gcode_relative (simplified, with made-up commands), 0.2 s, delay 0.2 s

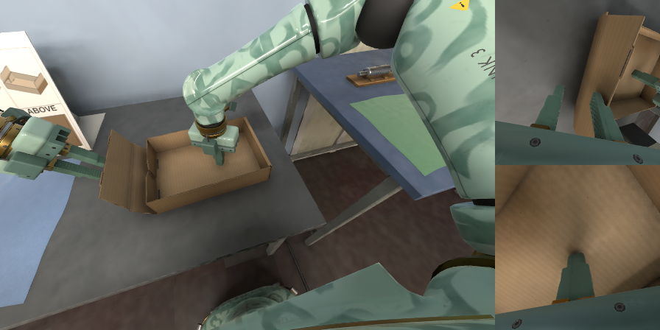R 535 -30 15, 0 0 -100, -49 -87 0, 0. L 526 230 97, 1 -52 -85, 3 -85 52, 35. Base. Head -17 54. Camera 233 -21 398, 56 -17 -81, -29 -96 0

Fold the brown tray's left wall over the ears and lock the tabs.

T2 G91 G1 X0.1 Y-4.3 Z2.3 A-1.3 B-0.1 C0.1 S40.4
